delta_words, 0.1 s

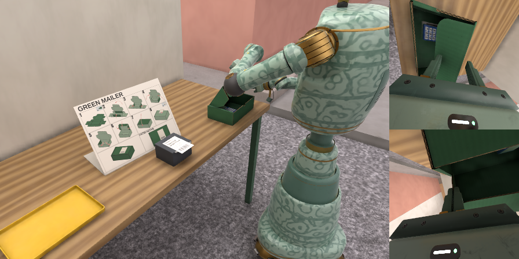R 277 639 1476, -74 36 57, -61 -1 -79, 2. L 184 576 1378, -40 86 30, -70 -51 51, 58. Base. Camera 764, -1 53 85, 100 2 0

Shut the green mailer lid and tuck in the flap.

R down 1 away 1 tipaway 0 close 2 L left 1 down 5 tipaway 1 tipleft 1 B500500500
